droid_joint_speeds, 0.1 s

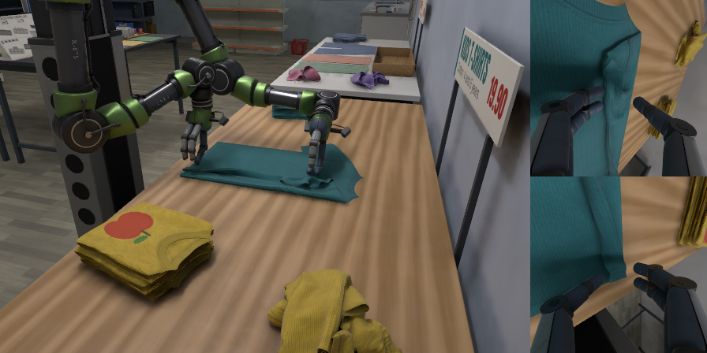R joints -56 -13 124 2 -107 147, 241 -59 49, 0 -59 -80, -1 -80 59, 41, tips 0 -29 145, 12 29 147, -12 28 147. L joints -5 19 67 85 -86 87, 578 -27 51, -1 -71 -71, -1 -71 71, 40, tips 0 29 145, 12 -28 146, -12 -28 146. Torso joints 618. Base. Camera 716 -988 504, -24 86 -45, 96 28 0

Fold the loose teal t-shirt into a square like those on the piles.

[0.08, -0.09, 0.31, 0.22, 0.19, 0.00, 0.68, 0.000, 0.000, 0.000, 0.000, 0.000, 0.000, 0.000, 0.000, 0.000, 0.11, -0.02, 0.17, -0.01, -0.12, 0.14, 0.68, 0.000, 0.000, 0.000, 0.000, 0.000, 0.000, 0.000, 0.000, 0.000, 0.000, 0.000, 0.000, 0.00]
